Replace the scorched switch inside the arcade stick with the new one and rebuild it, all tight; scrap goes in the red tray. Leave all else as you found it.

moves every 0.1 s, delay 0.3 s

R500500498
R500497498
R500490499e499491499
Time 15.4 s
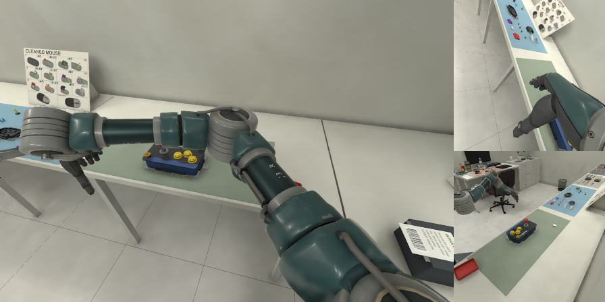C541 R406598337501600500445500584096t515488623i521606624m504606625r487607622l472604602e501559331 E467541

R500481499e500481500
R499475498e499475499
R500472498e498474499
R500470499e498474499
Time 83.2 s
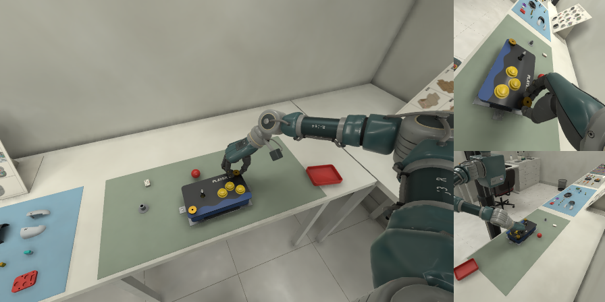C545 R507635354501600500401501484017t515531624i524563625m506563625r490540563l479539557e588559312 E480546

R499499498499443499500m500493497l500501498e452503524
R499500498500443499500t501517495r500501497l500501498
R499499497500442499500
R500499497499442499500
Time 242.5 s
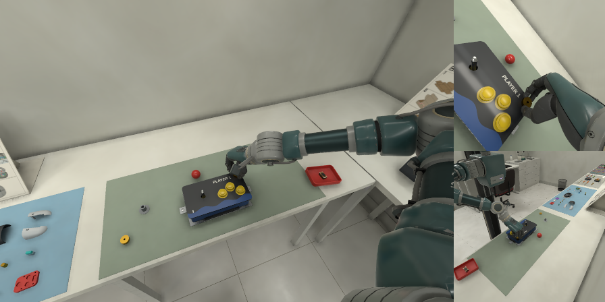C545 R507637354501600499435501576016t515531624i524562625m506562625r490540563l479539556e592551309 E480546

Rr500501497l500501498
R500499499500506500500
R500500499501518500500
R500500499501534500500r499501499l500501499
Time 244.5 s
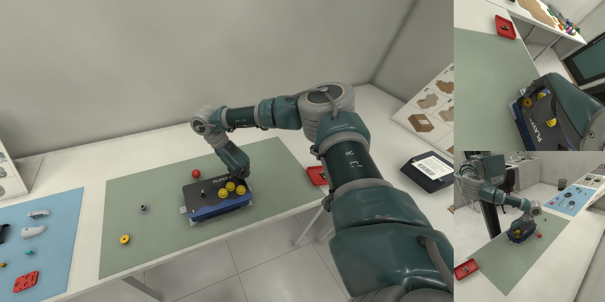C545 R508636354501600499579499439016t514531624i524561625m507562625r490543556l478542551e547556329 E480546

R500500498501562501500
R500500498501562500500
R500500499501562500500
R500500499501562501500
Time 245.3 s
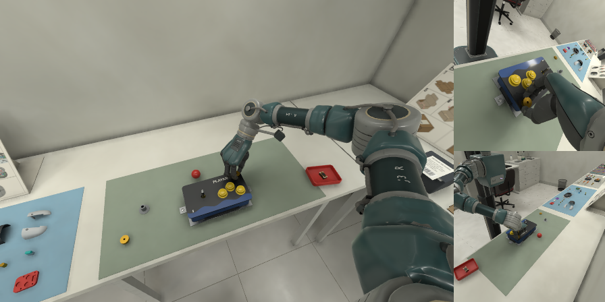C545 R507637354501600500425501434016t514531624i524561625m507563626r490543556l478542551e573561321 E480546

R499499499501517500500t500502500i499498500m500498500
R499499499501500500500t499499500i499500500m500501500
R499500499501483500500t499498500i500501500m500501500
R500500499501467500500i500501499m500502499
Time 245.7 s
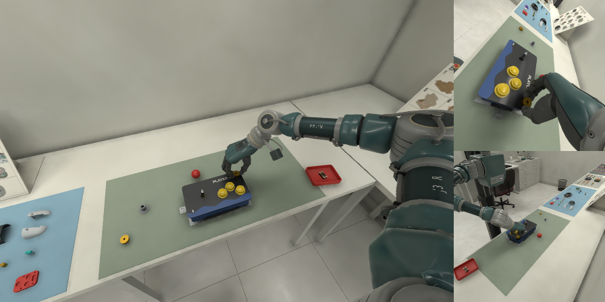C545 R507637354501600499401501488017t515531624i524562625m507563626r490543556l478542551e587559312 E480546

R500500498500452499500t499498500i500502500m500502500
R499500498500443499500t500496500i500504500m500505500r500498502l500499502
R498499498500439500500i500504500r500498504l500499503
R499499498499438500500t501498500i500502500m499504499r500497504l500499503e446501524
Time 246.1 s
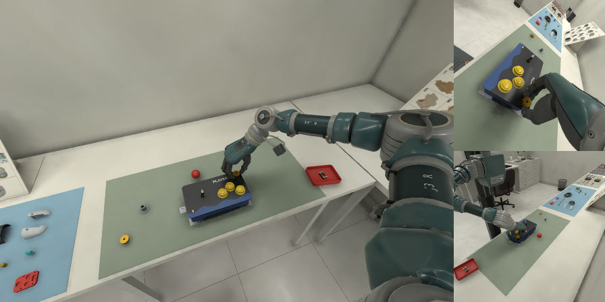C545 R507637354501600500409501459022t514528624i524565625m507566626r490543556l478542551e584560314 E480546

R499499498500437499500r500499506l501498505
R499498499500437499500m499500500
R500499498500438499500m500499500r500500504l500500503
R500499499500438499500l500500502
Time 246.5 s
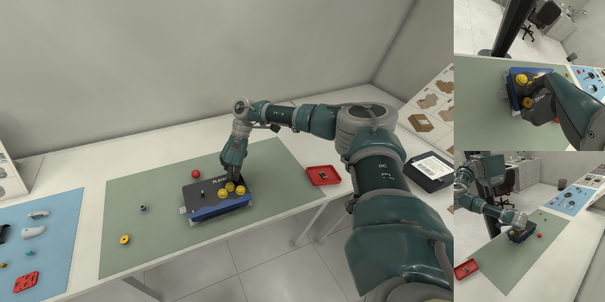C545 R507637354500600500472500404030t515525624i524569625m506570625r490540560l478541554e566563324 E480546

R500499499501438499500r500500502
R500499499501438499500
R500499499501438499500l501500501e493483502
R499499499500438499500
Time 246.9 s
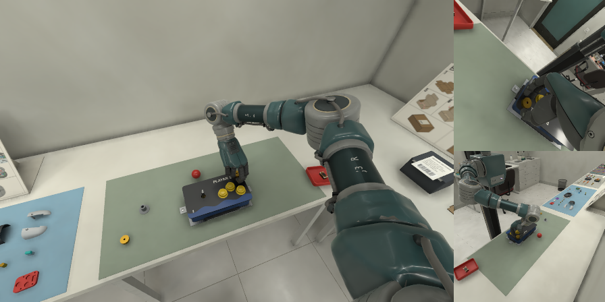C545 R508636354500600499556499417029t515525624i524569625m506570625r490540565l478540558e551561328 E480546

R499499499500438499500
R500500498500438500500
R500500498500438500500
R499499499500439500500
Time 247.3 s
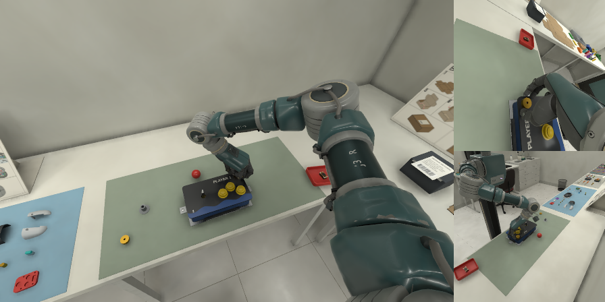C545 R508636354501600499600499490029t515525624i524569625m506570625r490540566l479539559e549554329 E480546

R499499499500439500500
R499499499500439500500e547496483
R500500498500438500500e557506476
R500500499500438500500e558509471
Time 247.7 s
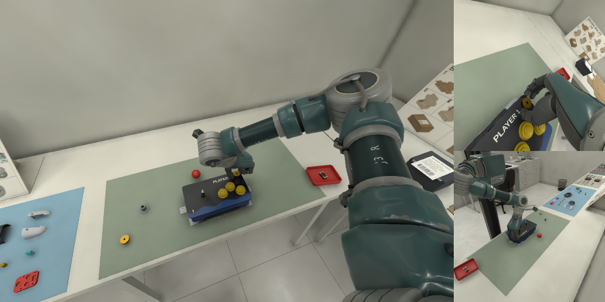C545 R508637354501600499571500570029t515525624i524569625m506570625r490540566l479539559e558548327 E480546

R501499499500438500500
R500498500500443500500t500504500i500495500m500496500
R499498500500453501500e528504479
R499499501500467501500t500504500i500494500m500496500
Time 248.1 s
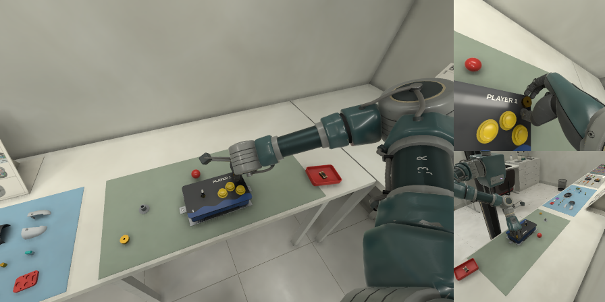C545 R507637353502600499491502600029t515525624i524569625m506570625r490540566l479539559e578548318 E480546

R500500501500483501500t500504500i499500500m500496500e511505492
Rm500501500
Ri499497499m500499500
Rt501512497i499491498m500495498r500500498l500500498
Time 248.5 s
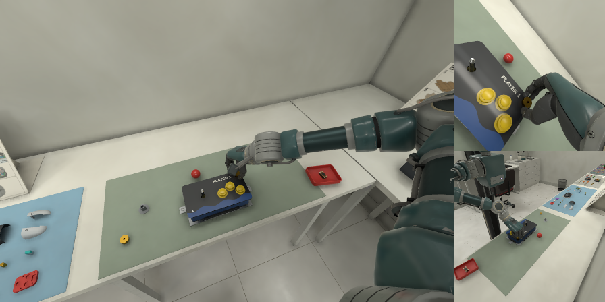C545 R507636354502600499436502577021t515529624i524564626m506565625r490540566l479539559e590549310 E480546

R500500499500505500500t502517494i499489497m500492497r500500497
R500500499500516500500r500500497l501500497e501513500
R500500499501530500500t501517494i499489497m500493497r500500497
R500500499501544500500t502517495m499493498r500500497l501500498
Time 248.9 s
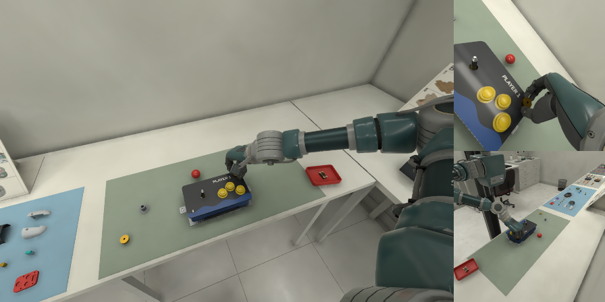C545 R507636354501600499435501576018t515530624i523563625m506564625r490540565l479540558e591550310 E480546

R499499499500553500500r500500497l500500498
R499500500500557500500t502518494m499492497r500500497l500500498
R500500499500558499500t503521493i497488496m500491497r500500497l500500498e454504528
R500500499501557499500t504523491i497487495m500491496r500501497l500501498
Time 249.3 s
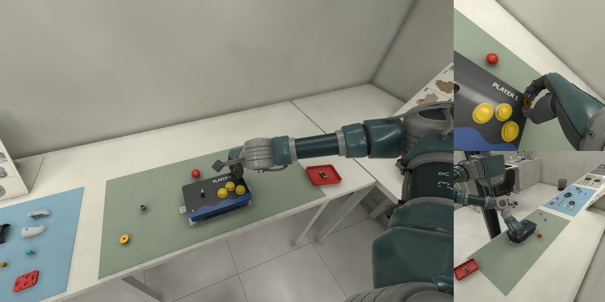C545 R507636354501600499477501597017t515531624i525562626m506563625r490540561l479540555e589555312 E480546

R500499499500557499500t504524491m500490496l500501498e456507520
R501499499500557499500t504522492i498488496m500492496
R501500499500557499500t504524491i498487495m500490496r499501499l500501499e461503513
R500500498500557499500t503522492i498488496m500492497l500501499e460486512
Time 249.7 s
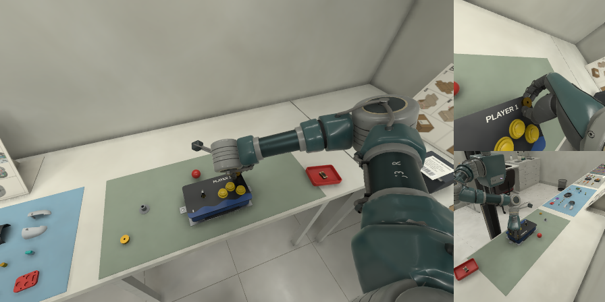C545 R507637354501600499554500584016t514531624i524561625m506563625r490540558l479540553e572558322 E480546

R500499499500557500500t503525491i497487496m499491497r500501499e463480510
R500499499500557500500m499491496r500502499e472489506
R500499499500557500500t504524491i497486495e482499503
R500500498500557500500
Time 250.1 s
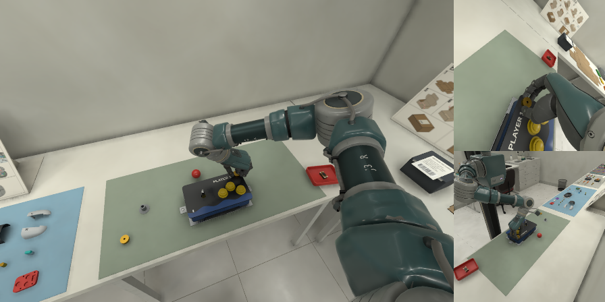C545 R508636354501600499598499519016t515531624i525561625m506562625r490541557l478542551e556558328 E480546

R500500498500553500500
R500499498500544500500
R500499498500531500500
R500499498501516500500
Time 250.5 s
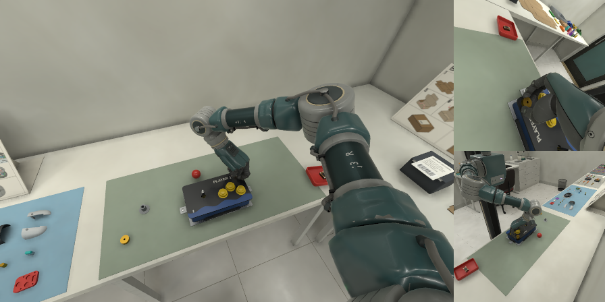C545 R508636354501600499581499442016t515531624i525561626m506562624r490543556l478542551e548556329 E480546

Rt504522492i497488496m500492497
Rt505525490i497487495m500491496
hold
R500499498500503500500t504525491
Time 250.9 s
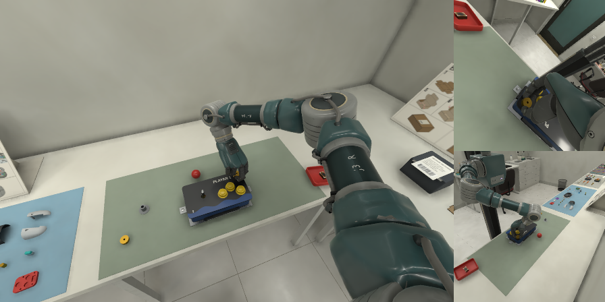C545 R508636354501600500554499416016t515531624i524561625m506562624r490543556l478542551e549560328 E480546

R500499498500513500500i497486495
R500500498500522500500
R500500498500527500500
R500499498500527500500
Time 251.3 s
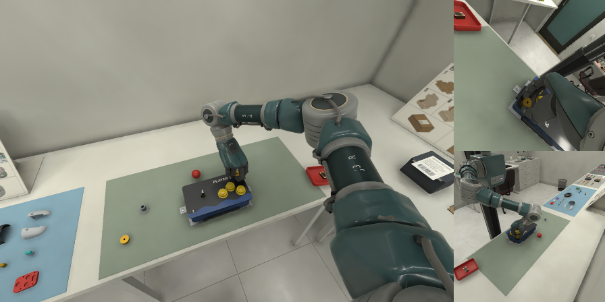C545 R508636354501600500551499414016t515531624i524561625m506562624r490543556l478542551e550560328 E480546

R499499498500527501500e513501497
R499500498501527501500
R499499498501527500500
R500499498500527500500t504520493i498489496m500494498
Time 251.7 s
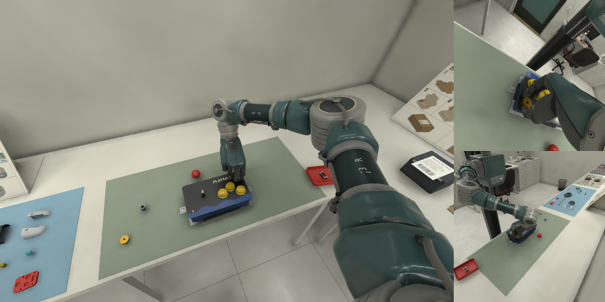C545 R508636354501600499517499401016t515531624i523561626m506562624r490543556l478542551e554561327 E480546

R500499499500527500500t504518494m500495498
R499499499500527500500t504520493m500494498
R499500499500527500500t504518494m500494498
R499500498501527501500t504520493i498488496m500493497
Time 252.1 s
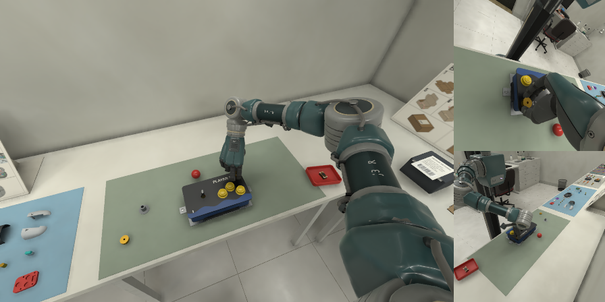C545 R508637354501600500478500402016t515531624i523561625m506562625r490543556l478542551e561561326 E480546

R499499499501527501500t505522492i498487495m500492496
R499499499500527500500t505525491i498485495m500491496
R499499499500527500500
R499499499501527500500
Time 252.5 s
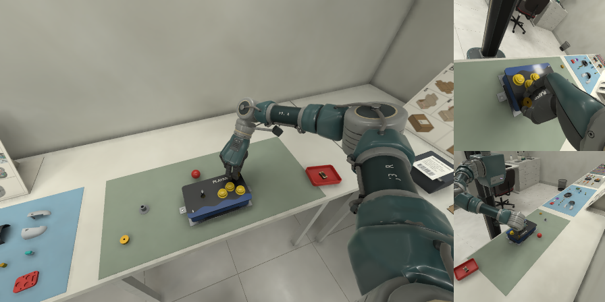C545 R507637354501600500443501418016t514531624i523562626m506563625r490543556l478542551e569562323 E480546

R500499499501527501500t507525491e520495489
R499499499501525501500
R499499499501521500500
R499499499500515500500
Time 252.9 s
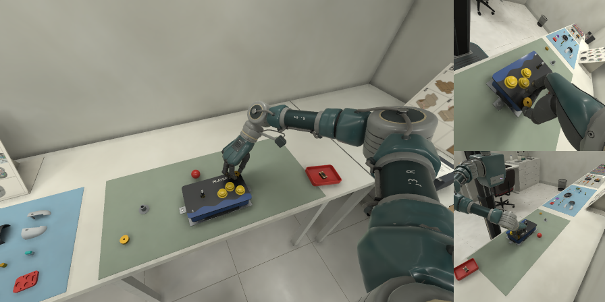C545 R507637354501600500417501445016t513531624i524561625m506563625r490543556l478542551e578561318 E480546

Rt510525491m499489496
hold
hold
R500499499501501500500t507515495i498492497m500493497
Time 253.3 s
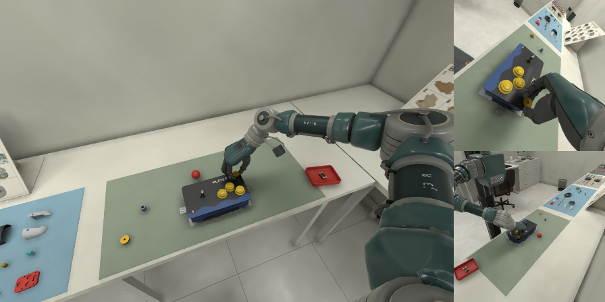C545 R507638354501600500405501468016t511531624i524560625m507564625r490543556l478542551e584560315 E480546

Rt501503500i500498500m500499500
Rt500499500i500501500m500501500
Rt500499500i500501500m500501500
R499495499t500498500i499502500m500502500
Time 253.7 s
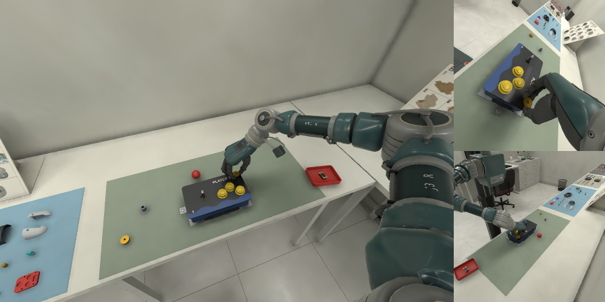C545 R507637354501600500405501469017t512531624i524561626m506564625r490543556l478542551e585560314 E480546

R499489499t500498500i500502500m500502500
R500485498t501494500i499509499m500507500r500498502l500499502
R500485495500499500500t503494500m500505500r500497504l500499503
R500489491500492500500t503496500i499505500m500502500r500498506l501497504
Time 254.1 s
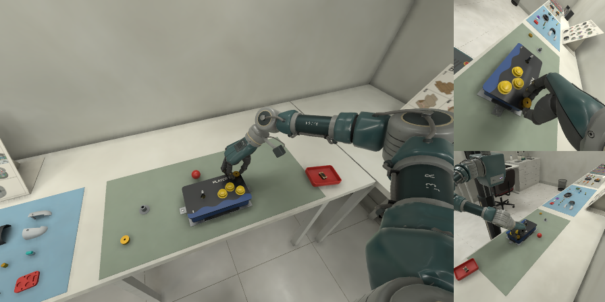C545 R507636354501600500405501469022t511528624i524564626m506566625r490543556l478542551e585560314 E480546

R501493488500483499500l501499505
R502498486500471499500t501500500
R502499483499461500500t501500500r500500502l500500503
R501500482499455500500r500500502
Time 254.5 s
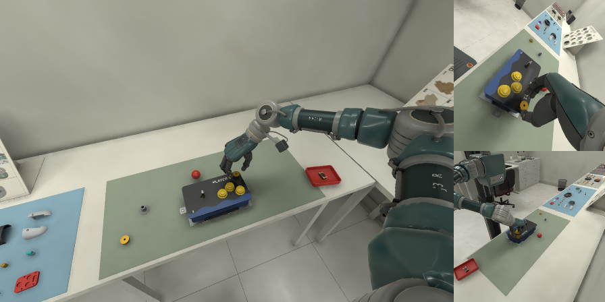C545 R507631352500600500407501462034t514523624i524571625m506571625r490540561l479539555e586558313 E480546

R501500483500452500500r500500502l500500502
R502500483500453499500r500500502e473498515
R503500483500457499500e477497512
R502499484500466499500r500500501e482497509
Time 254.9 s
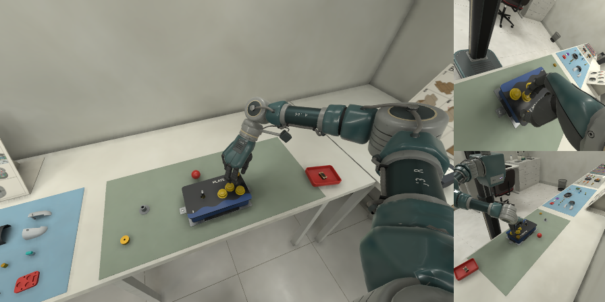C545 R509631346500600500441500419033t515523624i523571626m506571625r490540564l478539559e580559318 E480546

R502500487500477499500
R501500492500488500500
hold
hold
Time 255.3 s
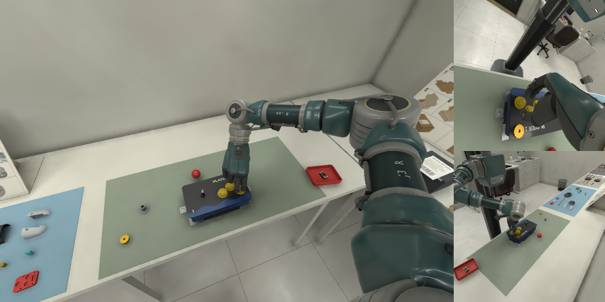C545 R510630340500600500493500400033t515523624i523571626m506571625r490540566l478539560e571557322 E480546

hold
R499500499t500502500i500496500m500497500
R499501499t500504500i500494500m500495500
R499502499i500494500m500495500
R499502499t500504500i500494500m500495500
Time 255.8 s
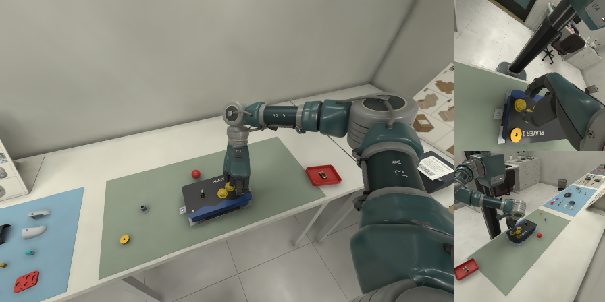C545 R510631339500600500499500400033t515523624i523571626m506571625r490540566l478539560e570557323 E480546

R499502499t500503500i500494500m500495500
R499502499t500503501i500494500m500495500
R499502499t500504501i500494500m500495500
Rt500505500m500495500
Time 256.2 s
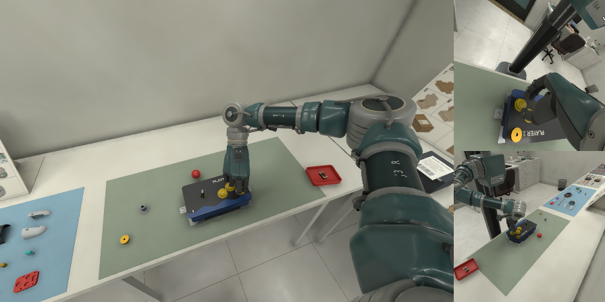C545 R510631339500600500499500400023t515527624i523564626m506565625r490540566l478539560e570558323 E480546

Rt500507500m500496500
R500500498t500503499i500499499m500499499
Rt501506498i500497499m500497499r500500499l501500499
Rt500503500i500501500m500499500r500500501l501500500
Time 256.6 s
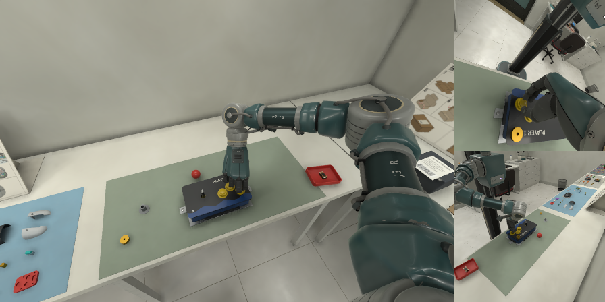C545 R510632339500600500499500400011t515531625i524557626m506558625r490540566l478539560e569558323 E480546

R499500499i500501500
R499503499r500500501
R499506499
R500508499
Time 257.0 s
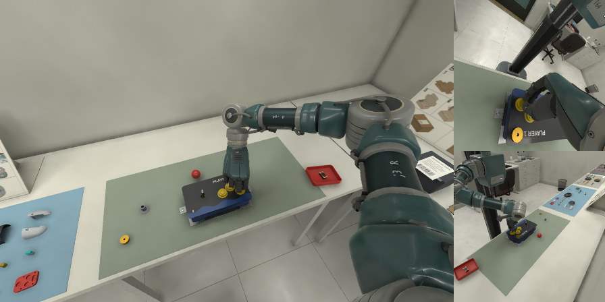C545 R510632339500600500499500400002t515538624i524555625m506555625r490540566l479539559e570558323 E480546

R500510499
R500513499m500501501
R500516500m500502502
R500516500500500499500
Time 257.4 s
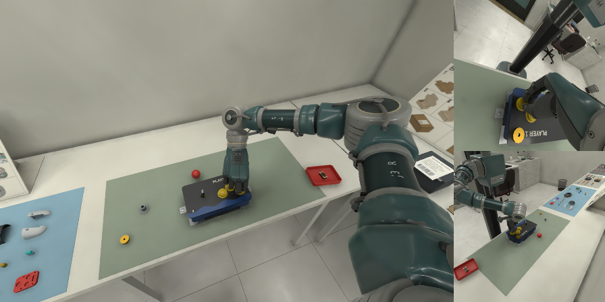C545 R510634339500600500499500400003t515538625i524556625m506555624r490540566l479539560e569559323 E480546

R500515500
R500508500
R500501500m500502503
R500495500i500500501
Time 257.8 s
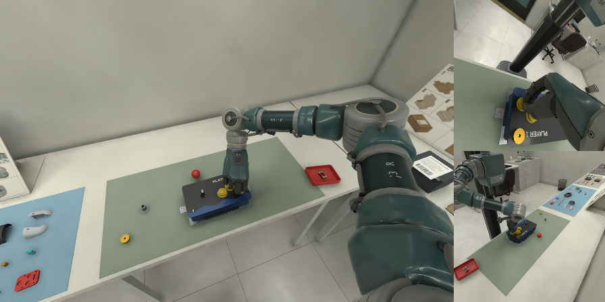C545 R510635340500600501499501400003t515538625i524556625m506554623r490540566l479539560e568560325 E480546

R498490500m500503504
R492491501
R484494503m500500499
R481499505i500500499m500498498
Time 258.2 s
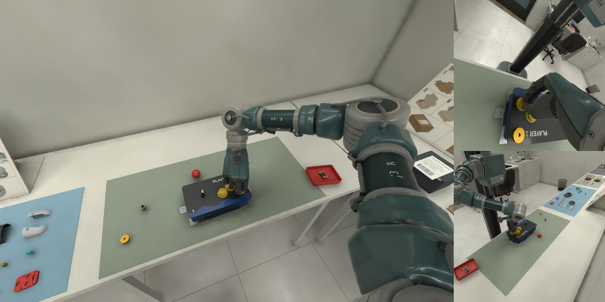C545 R510634339500600500499500400003t515538625i524556625m506556625r490540566l479539560e569559323 E480546

R481501506
R487504504
R493506501
R497509499
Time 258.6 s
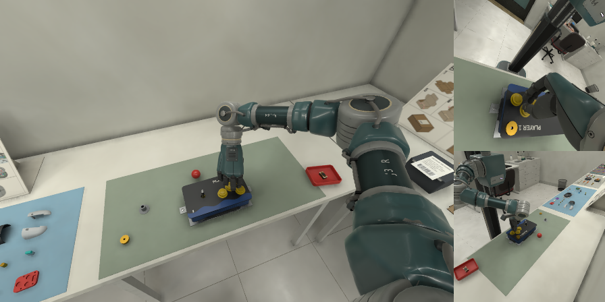C545 R505632341501600500499500400003t515538625i524556626m506556626r490540566l479539560e564559325 E480546

R499511499
R500514500
R500517500m500502501
R500517500m500502502
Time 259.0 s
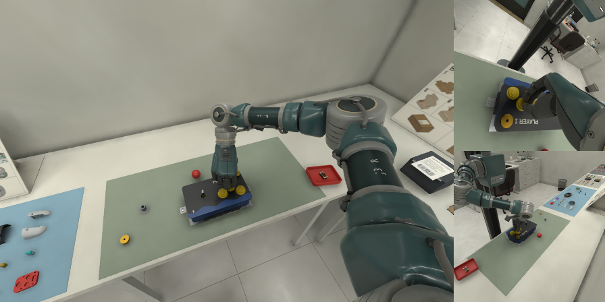C545 R501634342501600500499500400003t515538625i524556625m506555625r490540566l479539560e561560326 E480546

R500515500
R500509500t500499500m500501502
R500501500
R500495500m500501503
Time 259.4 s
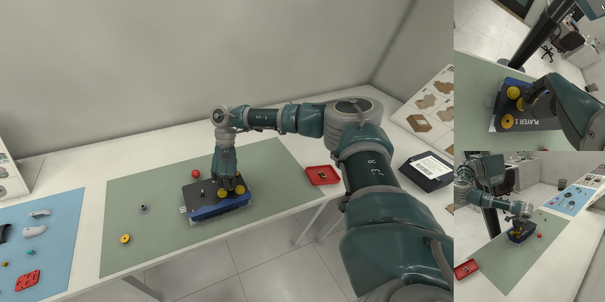C545 R501635343500600500499500400002t515538624i524556625m506555623r490540566l479539560e560561328 E480546

R499491498t500500499m500503502
R495491492t500499500m500500501
R490495486m500499499
R486499484
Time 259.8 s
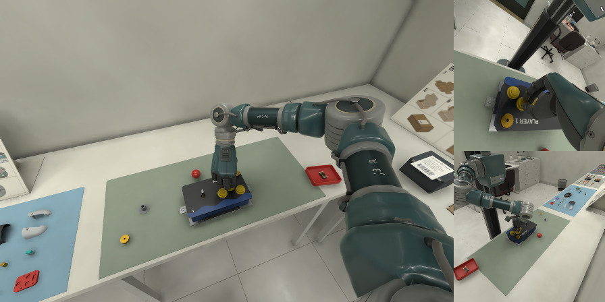C545 R501634343500600500499500400003t515538624i524556625m506556625r490540566l479539560e560560326 E480546

R486501485e494498502
R490503489t500501500
R495506494
R498510497
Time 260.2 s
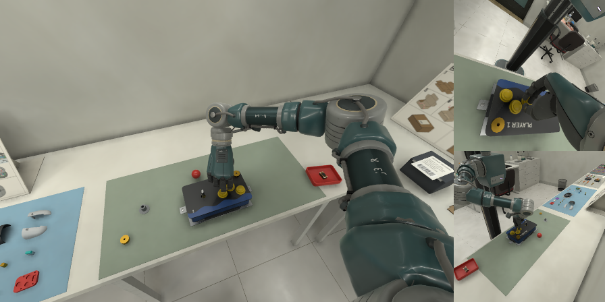C545 R498632338501600500499500400004t515537624i524556625m506556625r490540566l479539560e560560326 E480546

R499512498
R500513499
R500517500t500503500i500499500r500500499
Rt501507498i499498499m500500501r500500497l500500498
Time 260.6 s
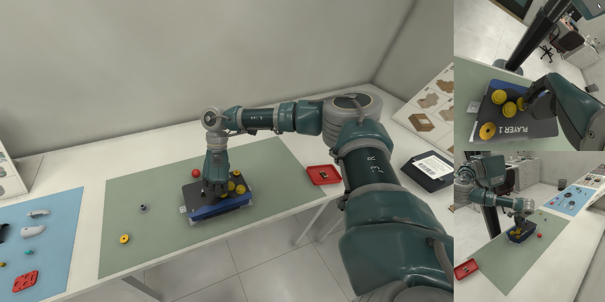C545 R495633336501600500499500400003t515538624i524556625m506555624r490540566l479539560e559559327 E480546

R500515500
R500509500r500500497l500500497
R500501500r500500497
R500495499r500500497l500500498
